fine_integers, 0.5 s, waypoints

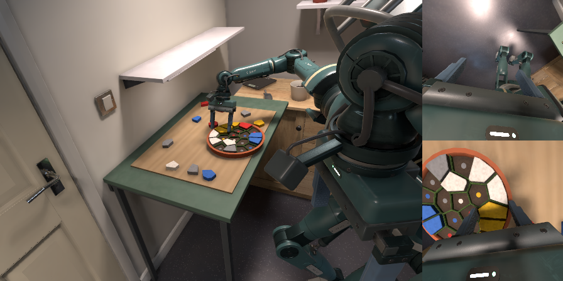R 383 -465 53, 17 30 -94, 87 -49 0, 69. L 284 306 347, 0 0 -100, 0 -100 0, 110. Base. Camera 423 489 626, 1 -83 -55, -99 6 -10
38300,-46486,5345,-25311,-14756,-4471,6889,28372,30600,34716,31412,-2,1,11000,0,0,0

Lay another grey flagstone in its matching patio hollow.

36452,-48456,7119,-24410,-16182,-4079,6189,28372,30621,34733,31412,-3,2,11000,-1,2,1
